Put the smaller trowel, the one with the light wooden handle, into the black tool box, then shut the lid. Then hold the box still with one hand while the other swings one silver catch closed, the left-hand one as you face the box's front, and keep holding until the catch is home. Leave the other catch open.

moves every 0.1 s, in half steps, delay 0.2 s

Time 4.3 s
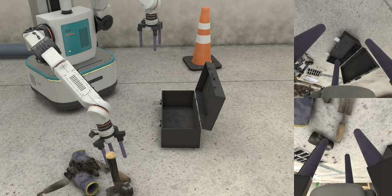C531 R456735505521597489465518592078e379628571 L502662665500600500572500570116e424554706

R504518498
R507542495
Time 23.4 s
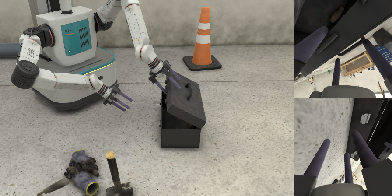C531 R466736618579562495543451576067e352653562 L530699603565576494544469584103e464584677

L471546504502498488500e492534469
L482544503502500491500e510534479
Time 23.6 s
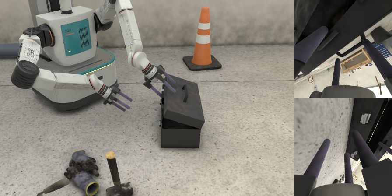C531 R466736618579562495543451576067e352653562 L525704603570571495541465584103e457586670

L489538501500500494500e517532486
L494532500498500496500e525530492
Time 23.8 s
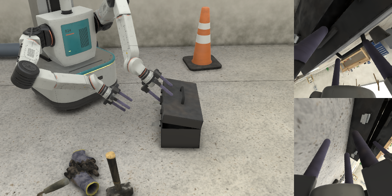C531 R466736618579562495543451576067e352653562 L522709604573568496539463584103e455590667

L497526500498500496500e529528496
L497524500498500496500e525526498
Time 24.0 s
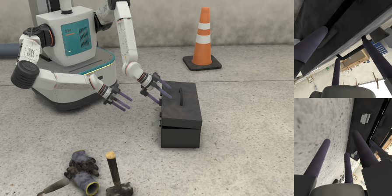C531 R466736618579562495543451576067e352653562 L521714604575566496538463585104e457593665

L499522502500500497500e519526496
L500514500e511518496
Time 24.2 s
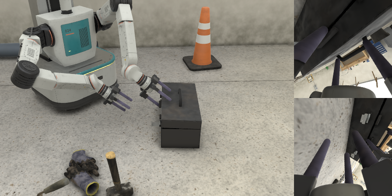C531 R466736618579562495543451576067e352653562 L521717604576565495537462585104e460596665

L499506502500500500503e504508498
hold
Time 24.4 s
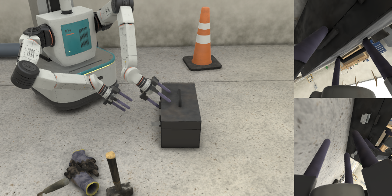C531 R466736618579562495543451576067e352653562 L521719604577564496537462585103e462599664

hold
hold
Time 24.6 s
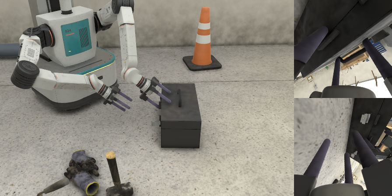C531 R466736618579562495543451576067e352653562 L521719604577564496537462585105e462599664

hold
L479490506499504502500
L461476512499510504500e502468520
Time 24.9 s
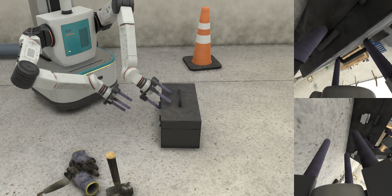C531 R466736618579562495543451576067e352653562 L521719604577564495537462585106e462599664

L468450520498520506500e520440554
L486432532497530510500e533420585
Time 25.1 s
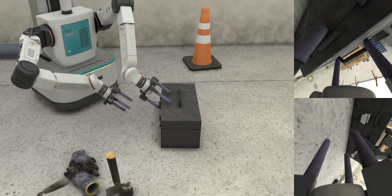C531 R466736618579562495543451576067e352653562 L519719604576565494538462584106e462598665

L500432540495536512500e543422604
L514448546495536512503e553438611
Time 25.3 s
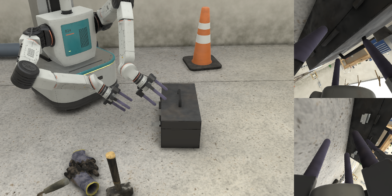C531 R466736618579562495543451576067e352653562 L515714606574566489545464582106e463591670

L527468549495534512500e541454597
L537482552495530512504e524464583
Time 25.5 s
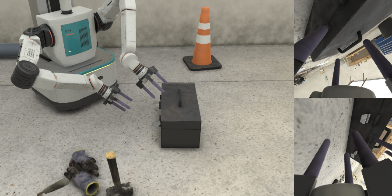C531 R466736618579561495542451576067e352653562 L515706610569569478557467575106e468582682

L540492552497528510500e526478577
L541496551497526510500e547494587
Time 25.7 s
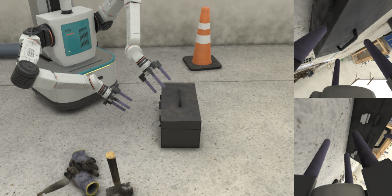C531 R466736618579562495543451576067e352653562 L518702616562571467568471567109e472576693

L542498549495526509500e561508599
L544498550495526509500e560518606
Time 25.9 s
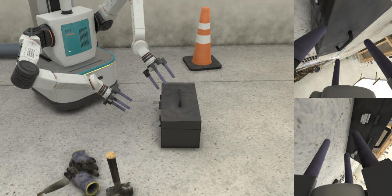C531 R466736618579562495543451576067e352653562 L522701622555573460576475560110e475574702

L545498552497528510500
R509504505500500500487 L548500554497530510504
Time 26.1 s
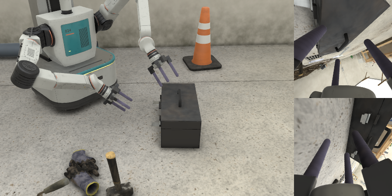C531 R466736618579562495543451576067e352653562 L527700627548574454583479552110e482574713

R527512512 L550500558495532509500
R544522519500500500463 L553508555495532512506
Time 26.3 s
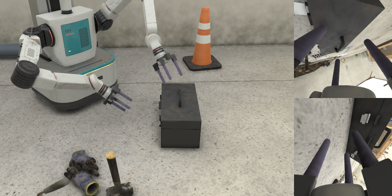C531 R466736618579562495543451576067e352653562 L532700633540575448589483543110e488576726

R565530526 L553522542495534512500e532542543
R575536532500500500476 L552538526495534512500
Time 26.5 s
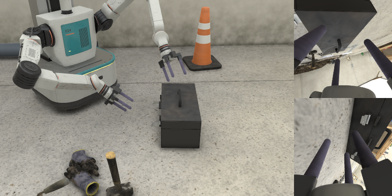C531 R469738619579562496543451576058e355654563 L537700639531576442594486532111e492580737

R572536532 L550550509495532512500e543558477
R563532527500500500486 L543554499497530510500e539556451
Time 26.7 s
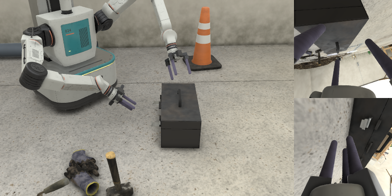C531 R476741622579562495543451576030e362657565 L543702644519576438598491520116e495584743

R548522520 L531544495496522507500e529546451
R531514513 L519530496496514505500e518534460
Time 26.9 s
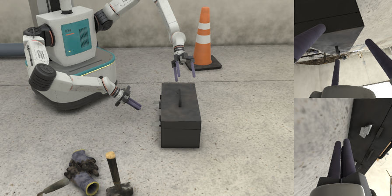C531 R484745625578562496543451576009e371661569 L549708645508576435600496507116e500591740

R513506506 L508512496
R502502501 L501504498500502500500
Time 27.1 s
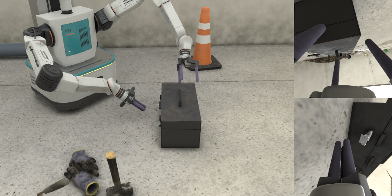C531 R490748628578562496543451576009e376663572 L553714645499575434600499498116e503596735

hold
hold
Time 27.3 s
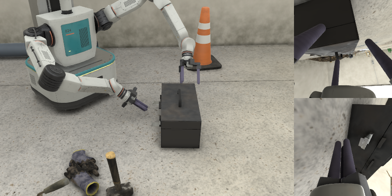C531 R492749629578562496543451576009e378664573 L554715645496574433600500495116e504598732

R500500500
hold
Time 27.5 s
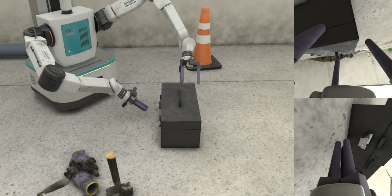C531 R492749629578562496543451576009e378664573 L554715644496574433600500494116e504598732

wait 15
L494516492e504510485
L487534481e506518471
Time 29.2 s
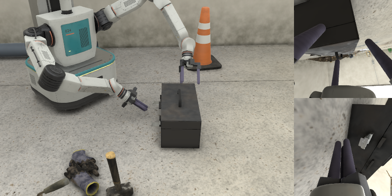C531 R492749629578562496543451576009e378664573 L554715644496574433600500494116e504598732

L484544479e507522464
R503500500 L484542479e507522467
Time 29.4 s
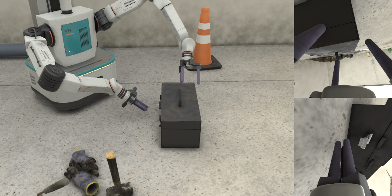C531 R492749629578562496543451576009e378664573 L553717644496574433600500494116e504598731

R524502499 L488536487e510524479
R545504499 L491528498
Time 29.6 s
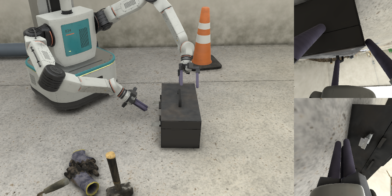C531 R492749629578562496543451576009e378664573 L552722641496574433600500494116e505601727

R551496499 L495524503
R545482499
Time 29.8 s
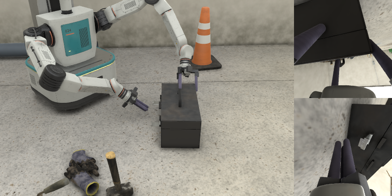C531 R494749628579562495543451576009e379664574 L550725639496574433600500494116e506603725

R527464499e522468505
R506452500e505462494
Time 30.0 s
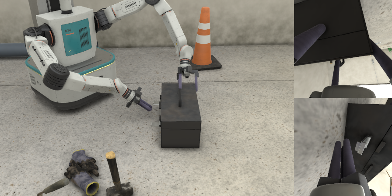C531 R500749628578562496543451576009e383663576 L550725639496573431600501495116e506604726

R504446498e499462492
R507452498e504462495
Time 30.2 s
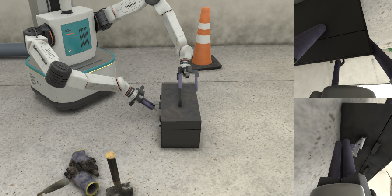C531 R503745628578562496543451576009e386660577 L550725639496573431600501495116e506604726

R513460500e508464499 L495522503
R518468500
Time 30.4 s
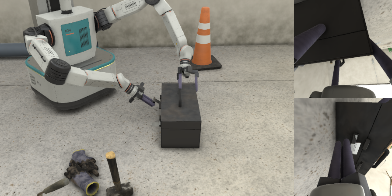C531 R503739628579562495543451576009e386656576 L550725639496573431600501495116e507604726

R523478498 L493522502
R524488499 L492522504
